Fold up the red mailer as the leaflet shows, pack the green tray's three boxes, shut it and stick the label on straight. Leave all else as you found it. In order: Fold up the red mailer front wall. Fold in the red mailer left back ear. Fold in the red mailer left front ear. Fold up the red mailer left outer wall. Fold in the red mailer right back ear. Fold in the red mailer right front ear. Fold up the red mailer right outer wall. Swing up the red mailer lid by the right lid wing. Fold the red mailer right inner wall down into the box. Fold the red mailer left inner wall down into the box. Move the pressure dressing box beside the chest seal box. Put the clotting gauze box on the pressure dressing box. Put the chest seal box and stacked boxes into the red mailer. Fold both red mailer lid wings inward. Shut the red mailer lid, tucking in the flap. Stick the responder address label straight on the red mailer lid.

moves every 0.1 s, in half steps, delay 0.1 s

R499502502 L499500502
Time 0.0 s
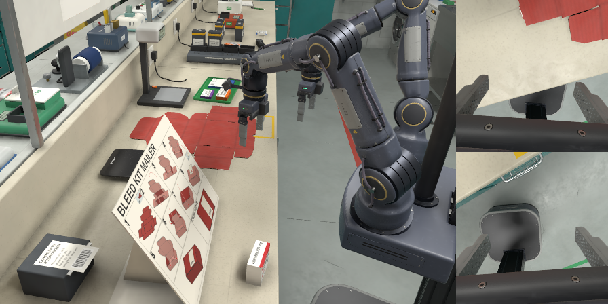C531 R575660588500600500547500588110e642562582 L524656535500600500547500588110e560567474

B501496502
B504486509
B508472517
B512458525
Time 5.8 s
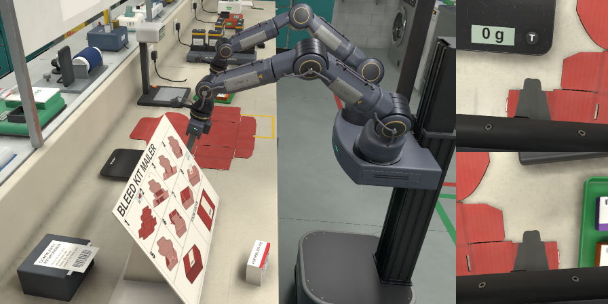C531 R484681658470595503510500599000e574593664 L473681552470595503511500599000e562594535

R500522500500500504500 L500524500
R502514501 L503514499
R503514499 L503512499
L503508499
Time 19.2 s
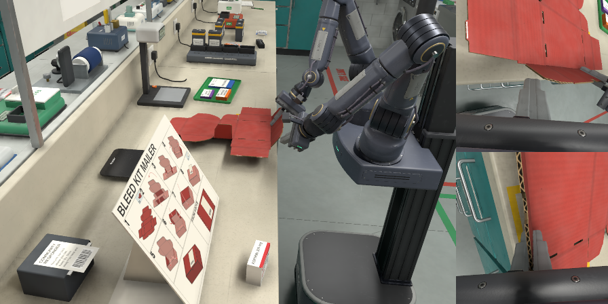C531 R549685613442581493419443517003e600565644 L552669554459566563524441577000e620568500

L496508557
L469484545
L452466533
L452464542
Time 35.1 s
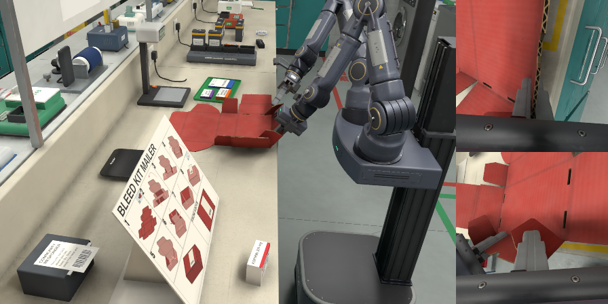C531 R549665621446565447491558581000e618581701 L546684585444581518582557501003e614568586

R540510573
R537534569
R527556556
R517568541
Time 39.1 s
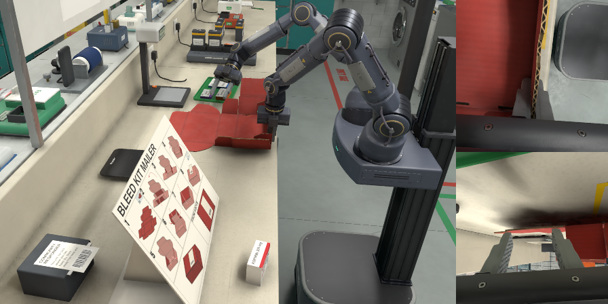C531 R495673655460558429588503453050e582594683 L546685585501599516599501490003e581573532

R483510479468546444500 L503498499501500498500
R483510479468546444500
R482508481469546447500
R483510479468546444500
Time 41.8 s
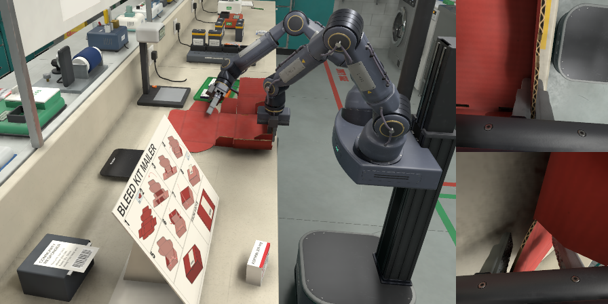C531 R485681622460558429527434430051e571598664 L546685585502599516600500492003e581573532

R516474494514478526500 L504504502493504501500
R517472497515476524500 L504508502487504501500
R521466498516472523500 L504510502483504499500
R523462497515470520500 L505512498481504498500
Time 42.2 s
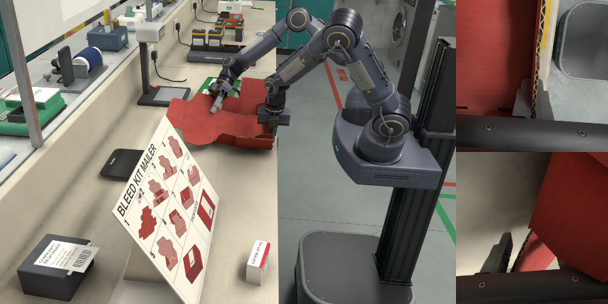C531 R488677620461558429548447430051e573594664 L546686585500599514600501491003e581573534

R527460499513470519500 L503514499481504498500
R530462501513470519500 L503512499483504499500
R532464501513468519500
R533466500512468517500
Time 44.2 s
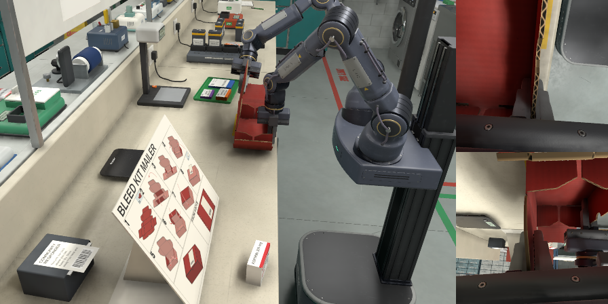C531 R518655622483563424599513489003e594575671 L546688584500600500600500490003e580573542

R503502488500500496500 L500508504502502501540
R493506490499500488500 L502506505502502501540
R482508492498500479500 L502506505500502500540
R475508493496500474500 L502506505500502500540
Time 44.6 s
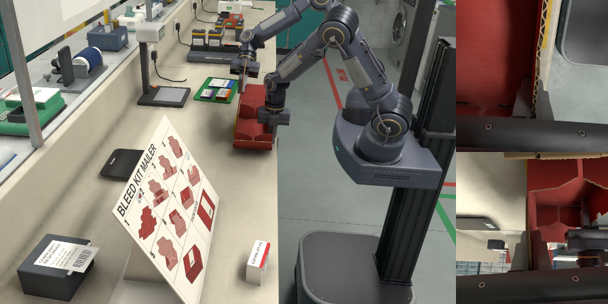C531 R517655622487564424599509490003e593576670 L546688584500600500600500491003e580573542

R474510495498500475500 L503504503500502500540
R486508498 L501494503500502500540
R496504500503502493500 L503480499502502501540
L505454498502500501540
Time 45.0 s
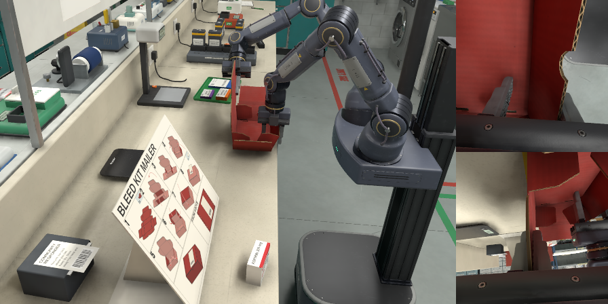C531 R513656621495563422599495490003e585582668 L546687585500600500599500490056e580573542

L505434494500500500540
L501426494500500500527
L496426489
L485442476508498501500
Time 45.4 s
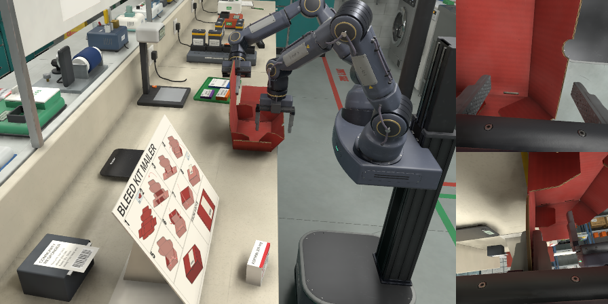C531 R513656621496563423599494490003e585582668 L547674584499600500599501490104e587568537

L472458461518498504493
R503502499 L461476450524496506500
L462484448524496506500
L477492468515498505500
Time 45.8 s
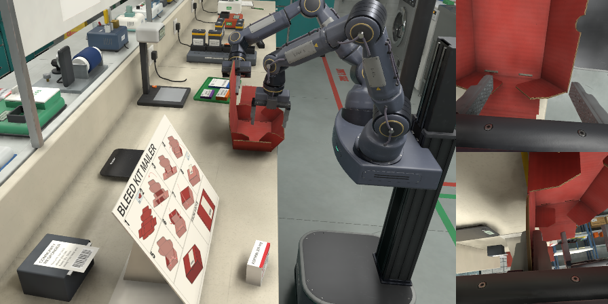C531 R513656621496563423599494490003e584582668 L540666575496599513600505492097e594566527

hold
hold
L502500501
hold
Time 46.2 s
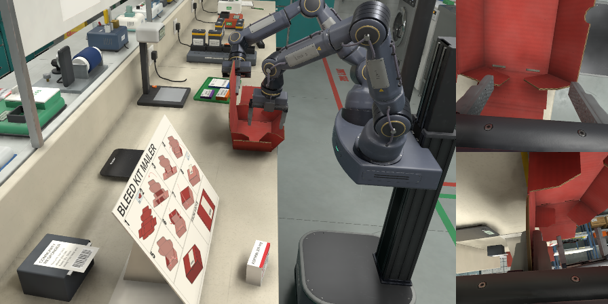C531 R513656621496563422599494490003e584582668 L538665573495598518600507493097e595566523

hold
R503506503502500501507 L502510495
R502510505499500502500 L501520492500498500500
R502512505497500501500 L500524489
R503510503499500502500 L498522490
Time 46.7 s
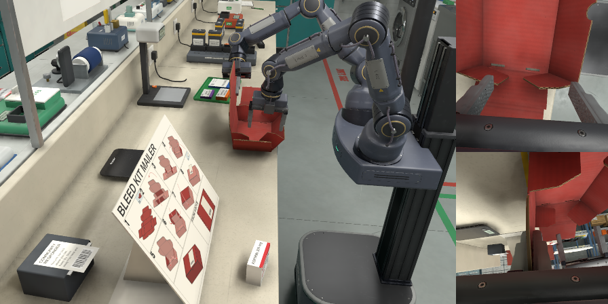C531 R513657622495561421599494490003e584583669 L538667572495598518600507494097e594566523

R503506503 L489516495
L480508500
R502500501 L477504503
L474506504
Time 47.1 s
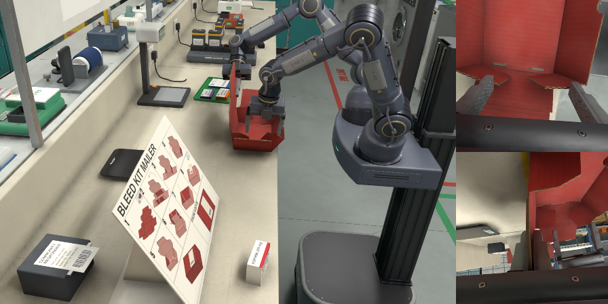C531 R513659623495560420599495490003e584583670 L535671571495598518600506494097e591568523

L472508503
L475512502500498500500
L482516501500498496500
L493518501500500491500
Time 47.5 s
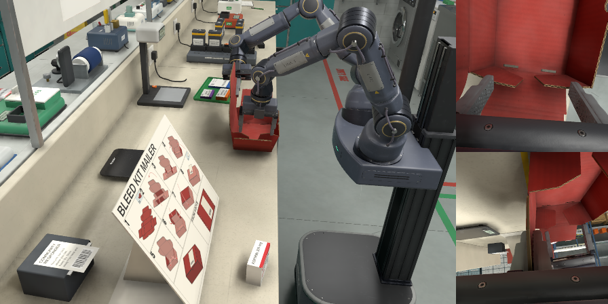C531 R513659623495560421599495489003e584583670 L530671572496598518600505494097e587570524

L500518504499506493500
L504518506498510499500
L504518506
hold
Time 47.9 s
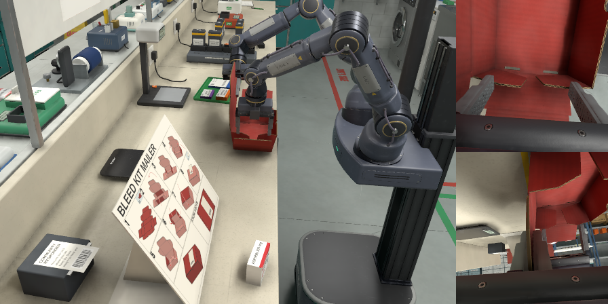C531 R513659623495561421599495489003e584583670 L528672572502598517600500491097e583573525

hold
hold
R501498498502498501540
R501498498502498501540
R503498499502500501540
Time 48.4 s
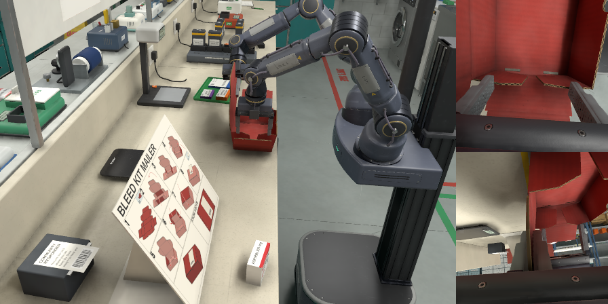C531 R513659623495560421599495490003e583584670 L528672573502598517600500490097e583573526

R503500499502500501540
R503500499500500500540
R500498500500500500529
hold
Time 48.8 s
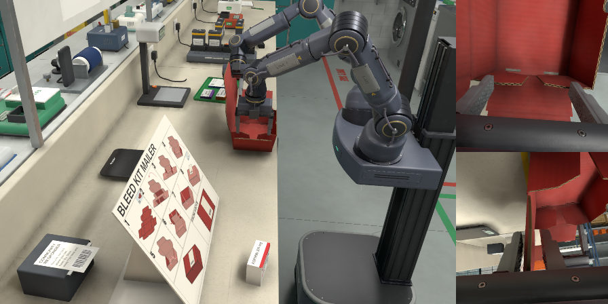C531 R513659623495561421599495490031e584584670 L528672573502598517600500490097e583573526

hold
R500500500
R494500499
R492486518
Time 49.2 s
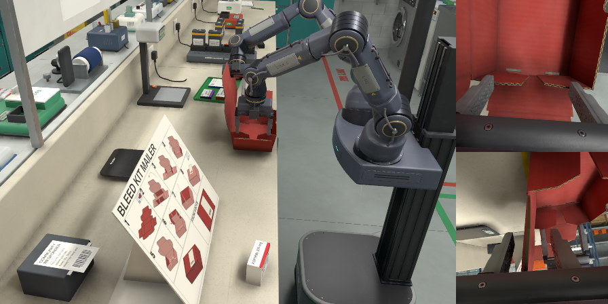C531 R513659623495561421599495490046e583584670 L528672573501598517600500490097e583573526

R494460548
R496442573
R499438581
R506448575503496508506
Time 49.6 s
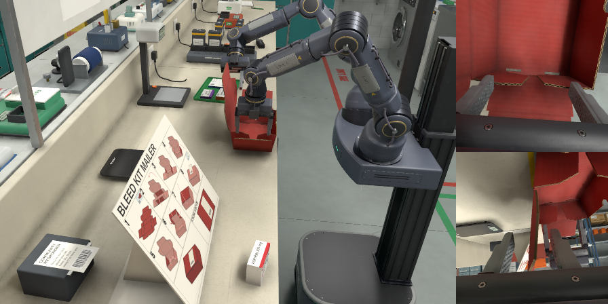C531 R511652631495561421599495490046e585583672 L528672573501598518600501490097e583573526

R518464567507488523500
R532482556513478539500
R542496548518470552500
R547506541521466560500
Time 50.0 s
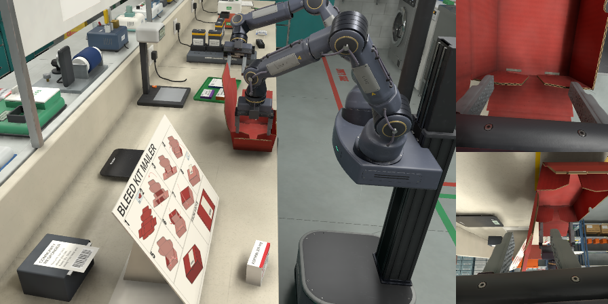C531 R514644646491564423599511498046e591580677 L528672573501598517600501490097e583573526

R550508540521466565500
R547510537522468563500
R545512536522466563500
R541520530524470564500
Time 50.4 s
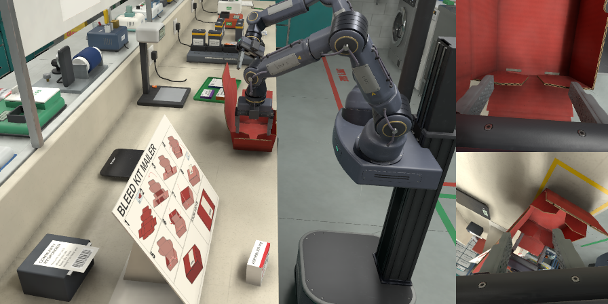C531 R524646655478568430582552525052e606572681 L528672573501598517600500490097e583573526

R534530522526480564500
R523540513528486565500
R517548506526490564500
R514550504526494560500e529514537
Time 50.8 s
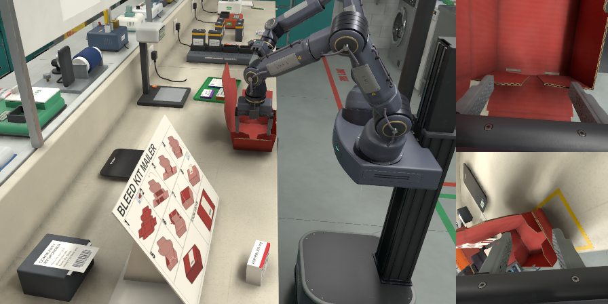C531 R531653660457565438544576549052e619568684 L528672573501598517600500490097e583573526

R512552503524496555500e526532560
R511552505520496548500e521550575
R508564497513498530500e500562577
R504572486506500511500
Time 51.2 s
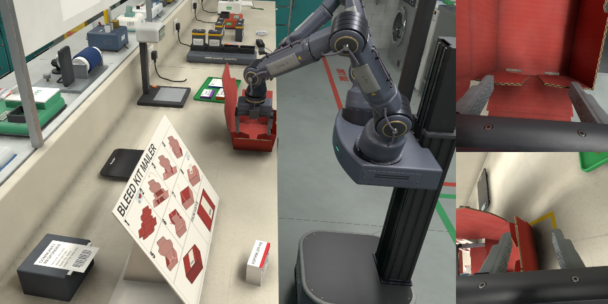C531 R533664661435552445511578562052e624575696 L528672573501598517600500490097e583573526

R500550485
hold
hold
hold
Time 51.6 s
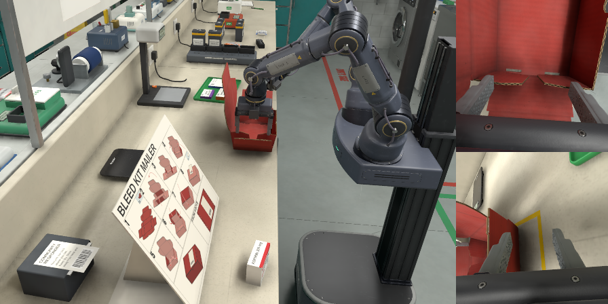C531 R533674659432550446507577564052e621584705 L528672573501598517600501490097e583573526

hold
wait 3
R500498500
hold
hold
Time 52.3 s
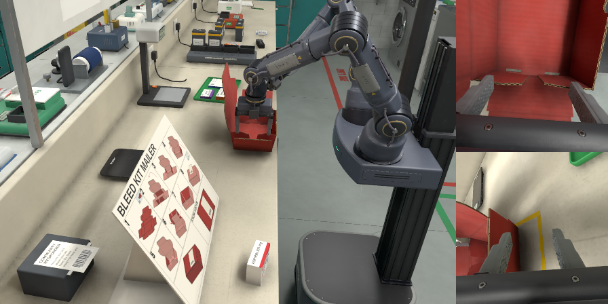C531 R533674660432550447507577564052e621584705 L528672573501598517600501490097e583573526

hold
R498486479502498501500
R496472461503498499500
R495464452505498498500
R497466453505498498500
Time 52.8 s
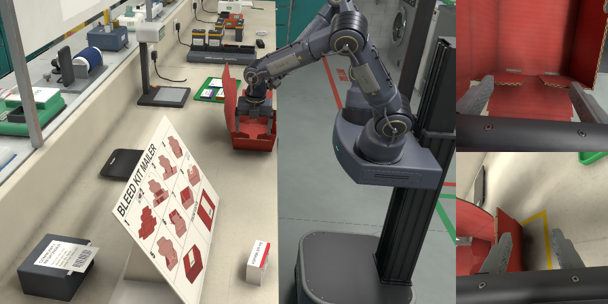C531 R533672656433551446506576564052e621582703 L528672573501598517600501490097e583573526

R497472453505498498500
R497474448505498498500
R495478447505498498500
R495484447503498497500
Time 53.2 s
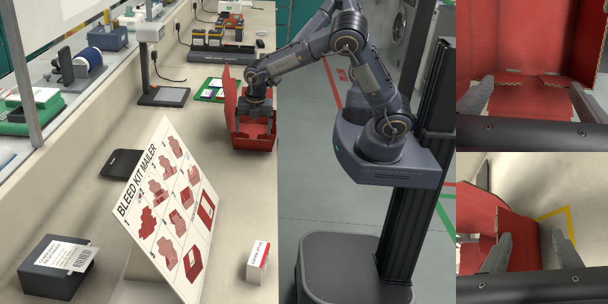C531 R532665646434554448507573568052e621577698 L528672573501598517600501490097e583573526

R496490446503498497500
R497494444505498498500e477504492
R496500450507496499500
R498508455508496497500
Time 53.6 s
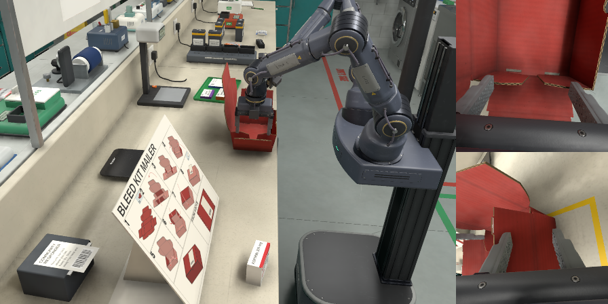C531 R531663634436557449507571570052e617577696 L528672573501598517600501490097e583573526

R498514462511496496500
R499518464516496494500 L508518497500500500497
R499522469522496490500
R499526473529494489500 L508520497
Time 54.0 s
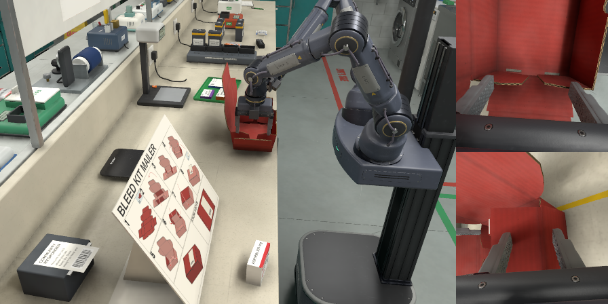C531 R530666626439563452507565576052e610573686 L528672573501598518600501490097e583573525

R501528478534494487500 L508522497
R500526485538494489497e475482429
R502526490539498491500 L508524497498500499497
R501524494540500494491
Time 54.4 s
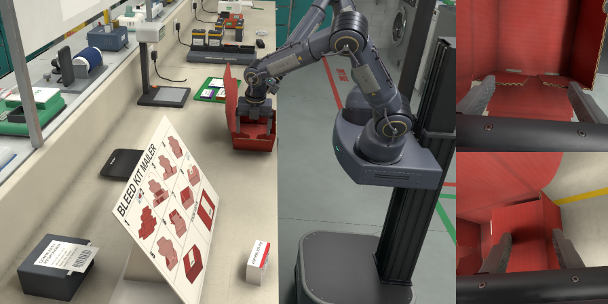C531 R529671622447578467509544589052e605569673 L528672573501598518600501491093e583573525

R497524497540500498500 L506524496498500499497
R491528500539500502493
R488534503533502504500 L508522497498502499497
R486538502526500505494
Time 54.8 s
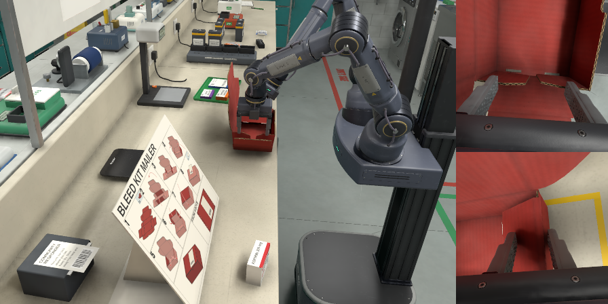C531 R529676622448585491510516598038e601565653 L528672573501598518600501491086e582573526

R489540504520500505500 L508522497498500499497
R495538502517500501497
R499524502 L507520499498500499497
R502510501503498499491
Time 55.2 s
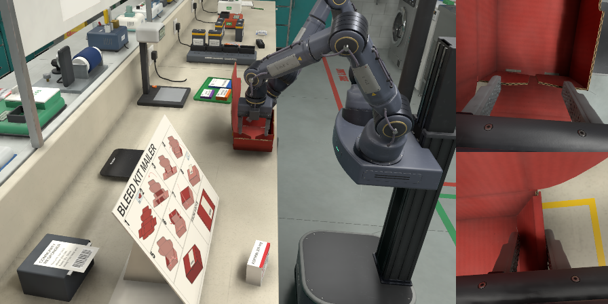C531 R527683623446584506510499599031e596568639 L528673573501598518600501491079e583573525

R501504503496500500500 L507518499499502497497
R502502505493500501490
R503500508494500499490 L507518499499500497497
R503500508496500498490 L507518499498500499500
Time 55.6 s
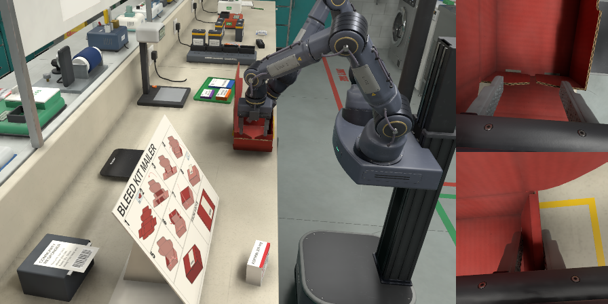C531 R527684624445584504510501600022e596568640 L528673573501598518600501490072e582574525

R502502505498500499500
hold
R502502501
hold
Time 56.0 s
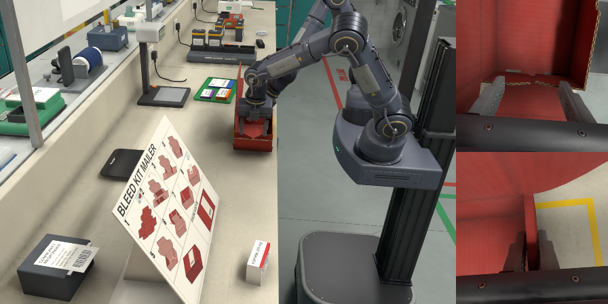C531 R527684625445584502509504599014e596568641 L528673573501598518600501490069e582573526

R502502501502500501496 L506516496499500497504
R502502501509502500500
R502504501516504498500
R502504501512502499500
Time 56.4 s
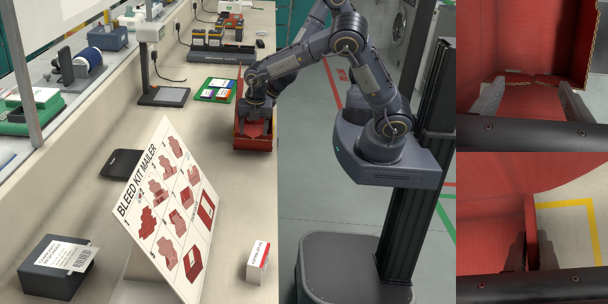C531 R527684625445584504510502599014e596568640 L528673573501598518600501490069e582573525

R502502501503500499500 L507518499
hold
R503502499503502499497
R503502499503502499497
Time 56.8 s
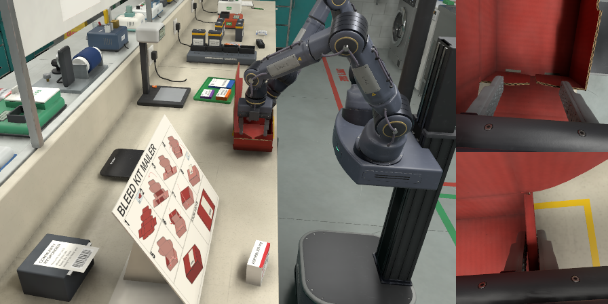C531 R527684625446584506510499600012e596568639 L528673573501598518600501491072e582573525

hold
hold
hold
R501502498503500499497
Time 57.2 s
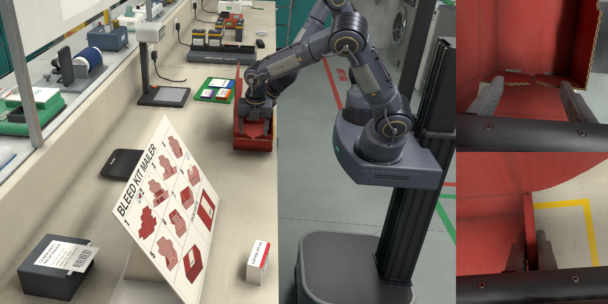C531 R527684625446584507510498599011e596568639 L528673573501598518600501491072e582573525

hold
R502502496
hold
R502502496503502503497
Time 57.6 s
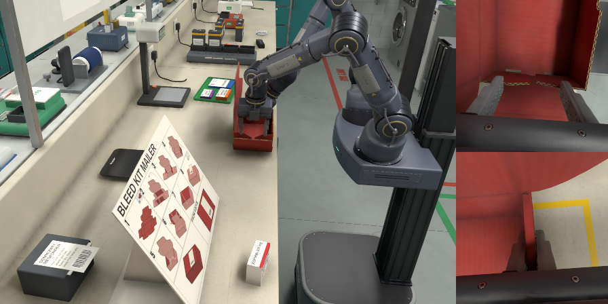C531 R527684626446584507510498600009e596568639 L528673573501598518600501491072e582573525

R503504499507502514500e492506490
R503504499510504522500
R502508496508504521506
R500514496
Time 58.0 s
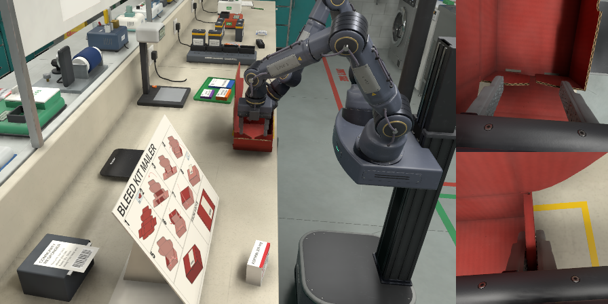C531 R527684626438578508510498599010e595569640 L528673573501598518600501490072e582573525

R502520496
R502526495
R502528495505502502510
R502524495506502501507
